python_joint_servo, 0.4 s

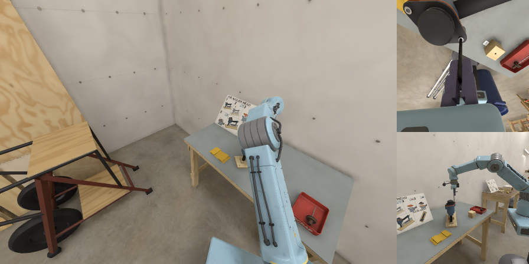R joints -32 52 -52 68 12 92 122, 674 78 1088, -1 0 -100, 24 -97 0, 4. Torso joints 583. Camera 21 214 1582, 73 27 -63, 34 -94 0
arm.servo_j([-0.550, 0.908, -0.899, 1.195, 0.202, 1.608, 2.123])
arm.gripper.move(0.004)
torso.move(0.583)

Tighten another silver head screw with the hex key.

arm.servo_j([-0.572, 0.923, -0.952, 1.203, 0.237, 1.630, 2.277])
arm.gripper.move(0.000)
